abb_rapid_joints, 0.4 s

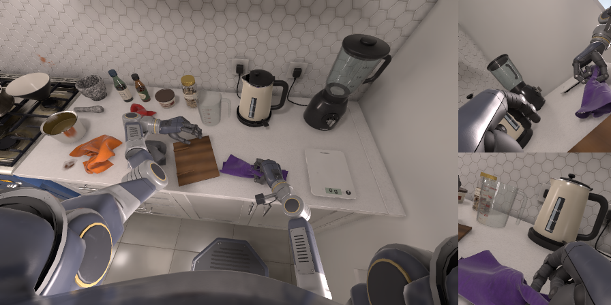R joints 10 -21 -14 103 48 -25 -36, 433 -67 462, 39 43 -82, 89 6 46, 6, tips 19 27 108, 20 52 110, 6 45 63, -10 42 56, -22 42 51. L joints 17 45 27 34 52 -112 -110, 529 201 511, 7 -66 -75, -7 74 -67, 60, tips 15 -9 124, 24 -84 125, 6 -84 125, -10 -40 66, -21 -39 59. Torso joints 725. Base. Head 6 57. Camera 102 8 1095, 54 5 -84, 10 -100 0
T_ROB_R: MoveAbsJ [10.4,-21.4,-13.8,102.9,47.8,-24.7,-35.7], vmax, fine, tool0;
T_ROB_R: g_MoveTo 6.2;
T_ROB_R: Set_thumb [18.7,27.4,107.8];
T_ROB_R: Set_index [19.5,52.2,109.9];
T_ROB_R: Set_middle [6.2,45.0,63.2];
T_ROB_R: Set_ring [-10.3,42.1,56.3];
T_ROB_R: Set_little [-21.9,41.8,50.8];
T_ROB_L: MoveAbsJ [17.0,44.8,27.1,34.4,52.4,-112.3,-110.1], vmax, fine, tool0;
T_ROB_L: g_MoveTo 60.2;
T_ROB_L: Set_thumb [15.1,-8.8,124.5];
T_ROB_L: Set_index [23.6,-83.8,125.2];
T_ROB_L: Set_middle [6.4,-84.1,125.2];
T_ROB_L: Set_ring [-10.2,-40.3,66.1];
T_ROB_L: Set_little [-21.2,-39.3,59.3];
Set_torso [724.7];
Set_base [0.0,0.0,0.0];
Set_head [5.6,57.3];

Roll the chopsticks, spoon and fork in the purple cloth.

T_ROB_R: MoveAbsJ [11.2,-21.3,-14.5,103.1,46.1,-25.4,-34.4], vmax, fine, tool0;
T_ROB_R: g_MoveTo 0.0;
T_ROB_R: Set_thumb [18.1,31.6,104.3];
T_ROB_R: Set_index [21.3,42.2,103.4];
T_ROB_R: Set_ring [-10.5,42.3,56.2];
T_ROB_R: Set_little [-21.5,41.8,50.6];
T_ROB_L: g_MoveTo 60.1;
T_ROB_L: Set_thumb [15.0,-9.1,124.5];
T_ROB_L: Set_index [23.6,-83.2,125.2];
T_ROB_L: Set_middle [6.3,-84.0,125.2];
T_ROB_L: Set_ring [-10.4,-40.4,66.0];
T_ROB_L: Set_little [-21.1,-39.6,59.2];
